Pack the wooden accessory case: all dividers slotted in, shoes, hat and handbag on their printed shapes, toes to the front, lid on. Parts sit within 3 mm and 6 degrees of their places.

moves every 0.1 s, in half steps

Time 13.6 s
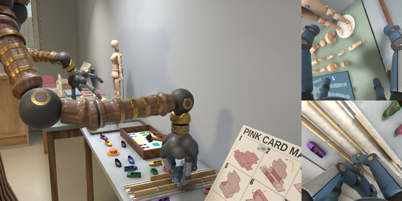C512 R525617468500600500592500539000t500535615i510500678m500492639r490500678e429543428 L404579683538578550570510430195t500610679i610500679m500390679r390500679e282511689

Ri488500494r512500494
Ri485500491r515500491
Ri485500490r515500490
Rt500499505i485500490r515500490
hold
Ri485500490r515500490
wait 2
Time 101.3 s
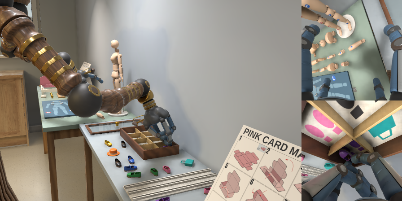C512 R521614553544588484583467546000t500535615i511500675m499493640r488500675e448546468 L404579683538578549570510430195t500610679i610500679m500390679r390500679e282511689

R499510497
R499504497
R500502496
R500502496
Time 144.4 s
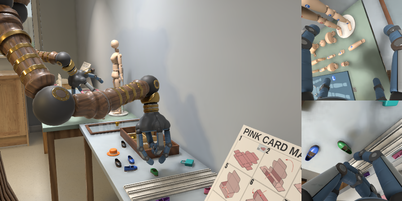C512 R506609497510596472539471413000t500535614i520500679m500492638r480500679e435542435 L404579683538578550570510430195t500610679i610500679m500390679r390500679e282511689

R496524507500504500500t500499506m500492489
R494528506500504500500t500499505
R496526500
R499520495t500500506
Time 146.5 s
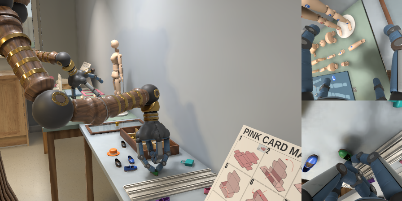C512 R506618498509596472536471412000t500534614i511500675m499492639r489500676e433546437 L404579683538578550570510430195t500610679i610500679m500390679r390500679e282511689

hold
hold
R499496497
R498494499e507494497
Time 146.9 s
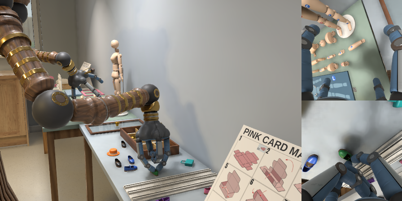C512 R506617498509596472536471412000t500534614i511500675m499491638r489500676e433546437 L404579683538578550570510430195t500610679i610500679m500390679r390500679e282511689

R497486501e507492497
R498476503e507492500
R497464512e514492504
R496456526500498500500e520490510
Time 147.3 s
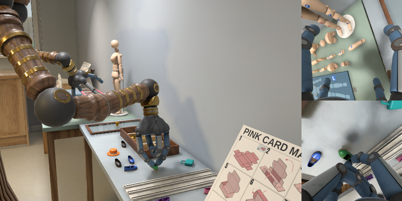C512 R506612500509596472536471412000t500534614i511500675m499491639r489500676e435544437 L404579683538578550570510430195t500610679i610500679m500390679r390500679e282511689

R494456548502488501500e529488522
R493462570501478503500e537486532
R489474592500466504500e546484544
R488484609501456505500e550482553
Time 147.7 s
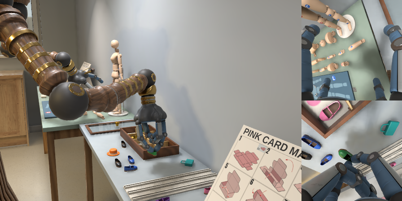C512 R504604518512596475555472421000t500534614i511500675m499491639r489500676e443541443 L404579683538578550571510430195t500610679i610500679m500390679r390500679e282511689

R487492618502448504500e553480560
R487496623502444504500e552478564
R486498624501442503500e550476572
R487498623499442502500e547472577
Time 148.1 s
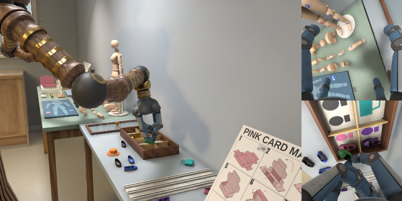C512 R502603542518596480580474447000t500534614i511500675m499491639r489500676e455536458 L404579683538578550571510430195t500610679i610500679m500390679r390500679e282511689

R486500624499442502500e545472581
R486500624500442500500e540470585
R487500623498442499500e535468589
R487498623497442498500e530466593
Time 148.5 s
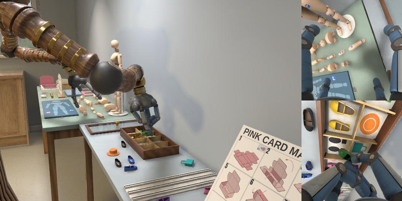C512 R499604574525596488596474493000t500534614i511500675m499491639r489500676e464529477 L404579683538578550571510430195t500610679i610500679m500390679r390500679e282511689

R487498623498444496500e526468597
R488498621496446495500e517468599
R488500612496452495500e509470597
R491500600498460496500e501474587
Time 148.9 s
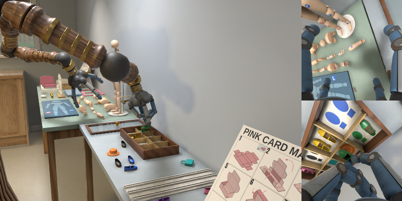C512 R497604601531595494591472530000t500534614i511500675m499491639r489500676e468522500 L404579683538578550571510430195t500610679i610500679m500390679r390500679e282511689

R494504576499472497500e495484570
R494504552499484497500
R498506527501492498500
R499504509
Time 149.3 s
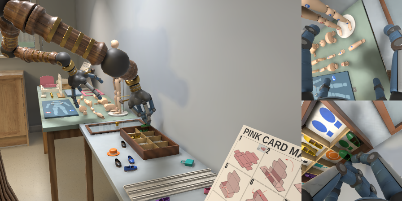C512 R496605612533594496587471541000t500534614i511500675m499491639r489500676e467519511 L404579683538578550571510430195t500610679i610500679m500390679r390500679e282511689

R500502500
hold
R499500497
hold
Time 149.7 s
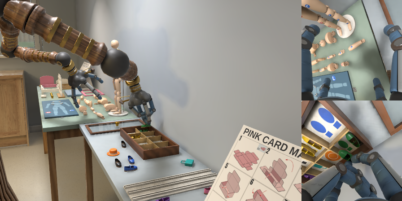C512 R497606612533594497587471541000t500534614i511500675m499491639r489500676e467519512 L404579683538578549570510430195t500610679i610500679m500390679r390500679e282511689

hold
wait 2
R499496495
hold
R499498497
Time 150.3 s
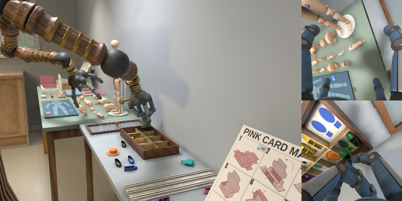C512 R497605612533594497587471540000t500534614i511500675m499491639r489500676e467520511 L404579683538578549570510430195t500610679i610500679m500390679r390500679e282511689

hold
hold
R499508495503504499500
R500520493505508496500
R500526493505508496500
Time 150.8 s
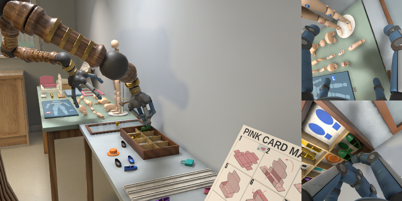C512 R497608611534594498588469537000t500534614i511500675m499491639r489500676e466521510 L404579683538578549570510430195t500610679i610500679m500390679r390500679e282511689

R501526494
R501526494501502498500
R499524495e496506507
R499516495
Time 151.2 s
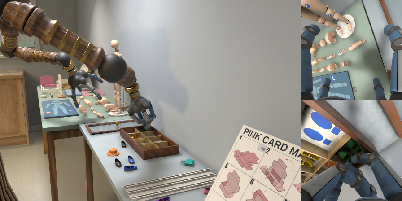C512 R497615610535594498588468535000t500534614i511500675m499491639r489500676e465524511 L404579683538578549570510430195t500610679i610500679m500390679r390500679e282511689

R500508496
R499504497
R499502497
hold
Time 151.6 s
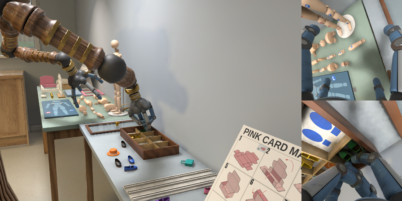C512 R497615610535594498588468535000t500534614i511500675m499491639r489500676e464524511 L404579683538578549570510430195t500610679i610500679m500390679r390500679e282511689

R500502496
R500504496m501492487
hold
Rt500500506
R500504496t500500507
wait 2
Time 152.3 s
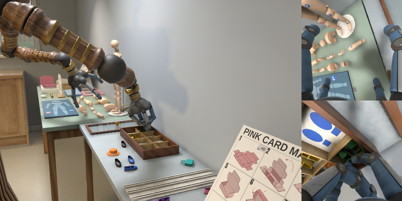C512 R497616610535594498588468535000t500534614i511500675m500491638r489500676e464525510 L404579683538578549570510430195t500610679i610500679m500390679r390500679e282511689

Ri505500500r495500500
Ri507500500r493500500
Rt500500506i507500501m500492488
Rt500500505i507500501r490499503
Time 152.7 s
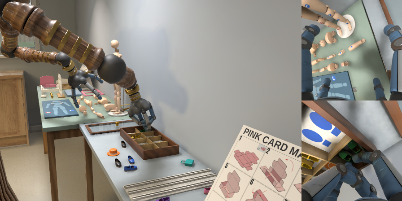C512 R497616610535594498588468535000t500534614i515500674m499492639r488501673e464525510 L404579683538578549570510430195t500610679i610500679m500390679r390500679e282511689

Ri503500501r488499506
Rt500500506i501500502r489499506
Rt500500507i497499501r491498506
Ri493499500r493498505
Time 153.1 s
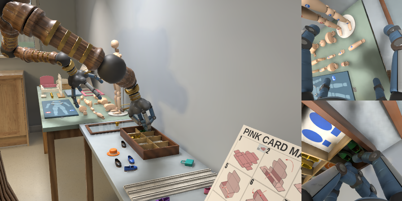C512 R497616610535594498588468535000t500535614i514500675m499492639r487501674e464525510 L404579683538578549570510430195t500610679i610500679m500390679r390500679e282511689

Rr495498504
Ri499500500r497497504
Ri503500500
Rt500499506m501492488
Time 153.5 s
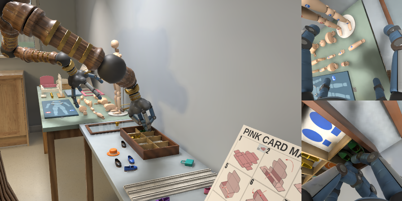C512 R497616610535594498588468535000t500535615i511500675m499492639r489500675e464525511 L404579683538578549570510430195t500610679i610500679m500390679r390500679e282511689

Rt500499505r492497505
Rr489497505
R499500495t500500506r486498506
R499496495t500500507
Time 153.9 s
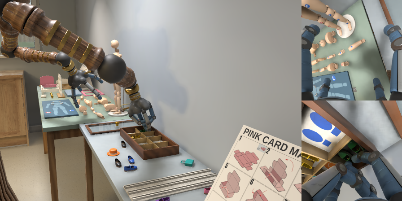C512 R497615610535594498588468535000t500534614i513500675m500491639r487500676e464525510 L404579683538578549570510430195t500610679i610500679m500390679r390500679e282511689

R499488495t500500508r487498505
R498476492r488499504
R497468477r491500502
R498464461502500501500r498501500
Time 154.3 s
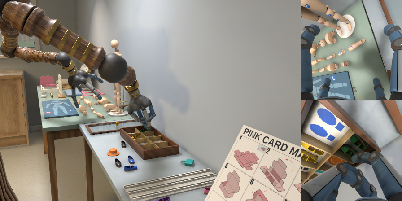C512 R497610607535594498588468535000t500535615i513500675m500492639r476499679e466524507 L404579683538578549570510430195t500610679i610500679m500390679r390500679e282511689

R500470437t500499505i500501501r507502498e517492438
R505478414501500503500i498500502m500492488r507501500e514494415
R509488391502500504500i496500500r507500499e507502392
R513496374t500500506i497500501r507500499e500504376
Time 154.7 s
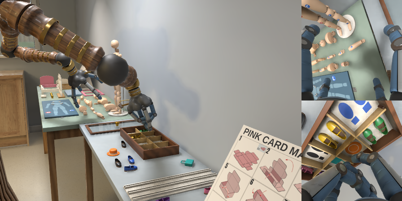C512 R498606591534594500588468535000t500534614i512500676m499492639r483500678e468523488 L404579683538578549570510430195t500610679i610500679m500390679r390500679e282511689

R514498368503500502500t500500507i499500502r505500500e493500372
R513498370502500504500i501500502e485496374
R514498368502500504500i501500501r501500501e478492377
R516500369i501500501e470488379
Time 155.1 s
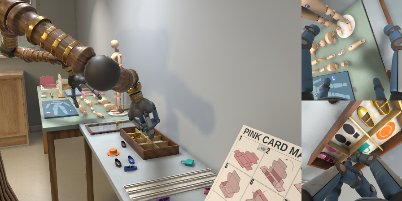C512 R501606562533594503588468534000t500535614i512500678m499492638r488500678e465523458 L404579683538578549570510430195t500610679i610500679m500390679r390500679e282511689

R516498369501500503500e465482383
R515498371502498504500t500500506e460478385
R514500368502498504500t500499505e455474389
R514498368502500504500e451470396
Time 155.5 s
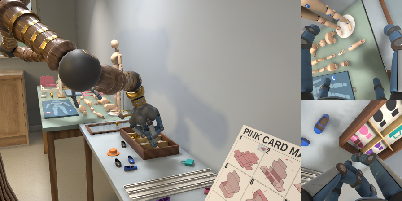C512 R504606534531595505588469535000t500534614i513500679m499492639r488500679e455518432 L404579683538578549570510430195t500610679i610500679m500390679r390500679e282511689

R515498371t500500506e447468402
R515498371503500502500t500500507e444464408
R515498371e440462413
R515496371502498504500e440460422
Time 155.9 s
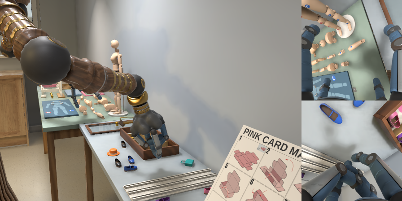C512 R507606502530595508589469534000t500535614i513500679m499492638r488500679e441510410 L404579683538578549570510430195t500610679i610500679m500390679r390500679e282511689

R515496371502498504500e442458430
R515498371503500502500e443456435
R514498373503500502500t500500506e445456444
R514498373t500499505e447460452
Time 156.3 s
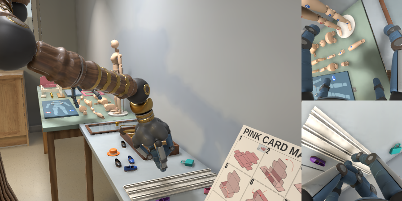C512 R510605477528595510589470534000t500535615i513500679m499492639r488500679e428501395 L404579683538578550570510430195t500610679i610500679m500390679r390500679e282511689

R514500380502500501500e455464462
R513504393503500502500t500500506
R512506418t500500507
R509510442
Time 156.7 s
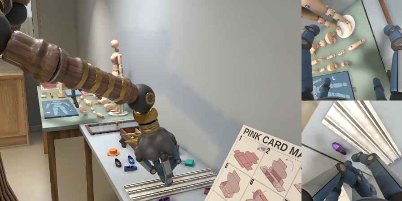C512 R513607452527596512589471534000t500535614i513500679m499492639r488500679e419495388 L404579683538578550570510430195t500610679i610500679m500390679r390500679e282511689

R506510471500500500500
R502508489
R500504500
Rt500500506
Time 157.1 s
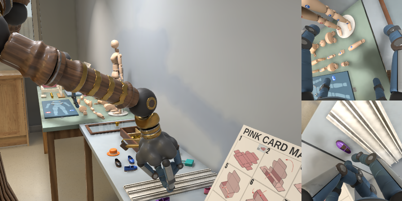C512 R514609450527596512589471534000t500534615i513500679m499492639r488500679e418495388 L404579683538578550570510430195t500610679i610500679m500390679r390500679e282511689

Rt500499505
hold
Rt500500506
Rt500500507
R497498501
R496498502
hold
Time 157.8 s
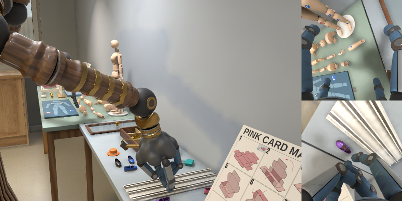C512 R514609450527596512589471534000t500535614i513500679m499492639r488500679e418496388 L404579683538578550570510430195t500610679i610500679m500390679r390500679e282511689

hold
Rt500500506
Rt500499505
Ri507500501r493500501
Rt500500506
Rt500500507i507500500r493500500
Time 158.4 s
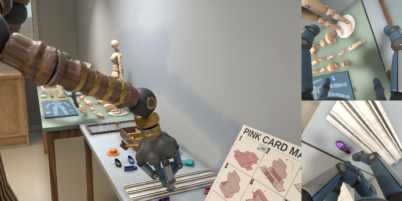C512 R514609450527596512589471534000t500534614i517500679m499492639r483500679e418496388 L404579683538578550570510430195t500610679i610500679m500390679r390500679e282511689

Ri503500500r497500500
hold
hold
hold
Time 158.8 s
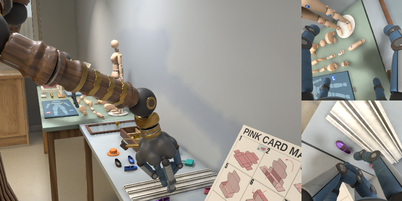C512 R514609450527596512589471534000t500534614i520500679m499492639r481500679e418496388 L404579683538578550570510430195t500610679i610500679m500390679r390500679e282511689

Rt500500506
Rt500499505
hold
Rt500500506
Rt500500507
hold
R496504500
R492510498
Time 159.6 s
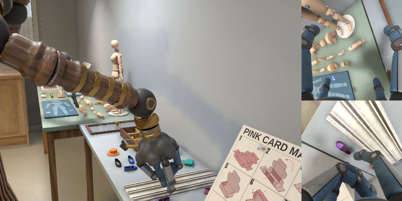C512 R514609450527596512589471534000t500534614i520500679m499492639r481500679e418496388 L404579683538578550570510430195t500610679i610500679m500390679r390500679e282511689

R489518496500498500500
R487526494t500500506
R490528497t500499505e501512505
R497524498
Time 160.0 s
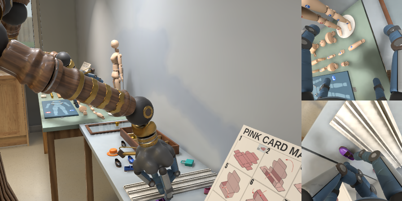C512 R512614449527596512589471535000t500534614i520500679m499492639r481500679e417498389 L404579683538578550570510430195t500610679i610500679m500390679r390500679e282511689

R502518501t500500506
R501512503t500500507
R499504502
hold
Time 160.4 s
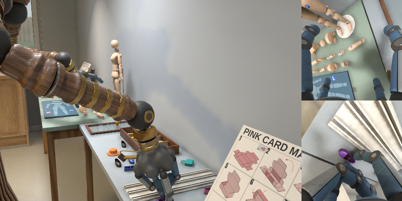C512 R512618449527596512589471535000t500535614i520500679m499492638r481500679e417500390 L404579683538578550570510430195t500610679i610500679m500390679r390500679e282511689

hold
R498498499i493500499r507500499
Rt500499505i484500491r516500491
Ri484500491r516500491
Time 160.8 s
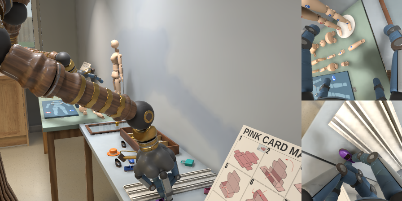C512 R512618449527596512589471535000t500534614i511500676m499492639r489500676e417500390 L404579683538578550570510430195t500610679i610500679m500390679r390500679e282511689

Ri485500490r515500490
R499500502t500500506i485500490r515499490
Rt500500507
Rt500500508
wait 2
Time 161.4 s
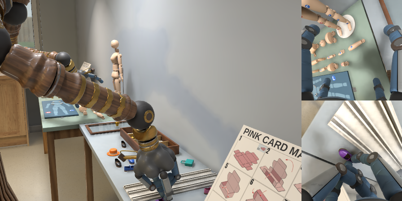C512 R513618449527596512589471535000t500535614i511500676m499492639r489500675e417500390 L404579683538578550570510430195t500610679i610500679m500390679r390500679e282511689

R497496501
R497492501
R498484499
R496474502
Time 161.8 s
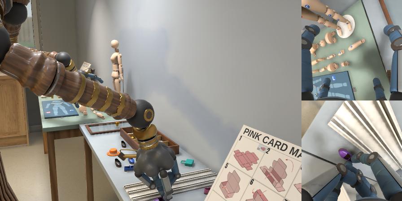C512 R512616449527596512589471535000t500535615i511500676m499492639r489500675e417500389 L404579683538578550570510430195t500610679i610500679m500390679r390500679e282511689

R495464516
R498460534
R502464562502498501500e531490511
R503472588503498502500e545500522
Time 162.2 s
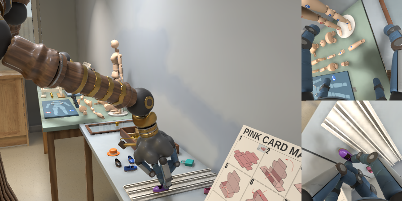C512 R512609454527596513589471535000t500535614i511500676m499492639r489500675e420497390 L404579683538578550570510430195t500610679i610500679m500390679r390500679e282511689

R506482611503500502500e554516535
R506490625503500502500e561528546
R505494631506498501500e564530553
R508492631506498501500e564532560
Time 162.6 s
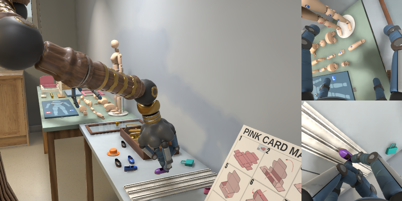C512 R514606480525596516589471535000t500535615i511500676m499492639r489500675e433501399 L404579683538578550570510430195t500610679i610500679m500390679r390500679e282512689

R506492630506500501500e565532567
R506494630506500501500e564530571
R508496631504498500500e564528576
R508494631504498500500e561528581
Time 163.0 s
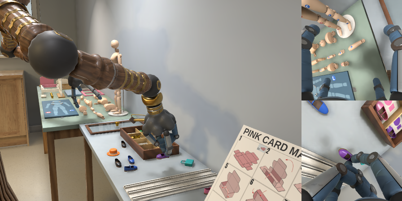C512 R516605513523595520589471534000t500535615i511500676m499492639r489500675e447508414 L404579683538578550571510430195t500610679i610500679m500390679r390500679e282511689

R506494630506498501500e556526585
R507494628506500501500e554522589
R506496622504500500500e549520590
R505496613504498500500e542518586
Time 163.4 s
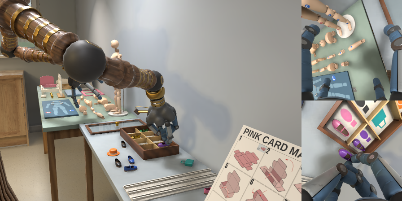C512 R518604538521595523590472534000t500535615i511500676m499492639r489500675e459513434 L404579683538578550571510430195t500610679i610500679m500390679r390500679e282511689

R505500589e529514571
R501504564503500499500e519512554
R500504535e509508531
R499504513e503506514
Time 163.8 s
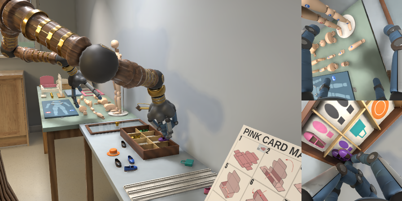C512 R519605557520595524590472534000t500535615i511500676m499492639r489500675e464515446 L404579683538578549570510430195t500610679i610500679m500390679r390500679e282511689

R501502503503500499500
hold
R499498497
hold
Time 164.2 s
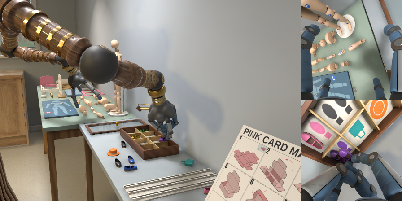C512 R519606558521594525590471533000t500535615i511500676m499492639r489500675e464515446 L404579683538578550570510430195t500610679i610500679m500390679r390500679e282511689

hold
hold
R499498497
R499498495
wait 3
